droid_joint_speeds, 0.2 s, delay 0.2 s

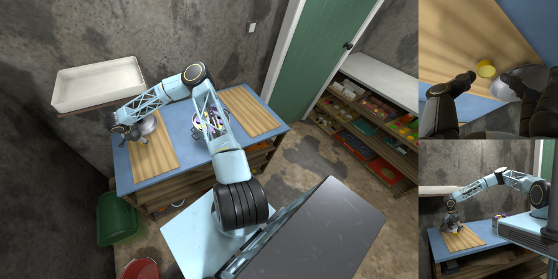R joints 27 76 65 99 -98 73 52, 789 116 73, 24 -24 -94, 91 39 14, 52, tips 0 -39 176, 30 124 157, 0 37 178, -30 125 157. Torso joints 552. Camera -1 158 925, 48 -37 -80, -61 -79 0

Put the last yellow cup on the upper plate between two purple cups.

[0.00, 0.07, -0.03, 0.00, -0.08, -0.01, 0.03, 0.70, 0.000, 0.006, -0.005, 0.000, -0.017, 0.018, 0.000, -0.016, -0.005, 0.000, -0.014, 0.014, 0.001]
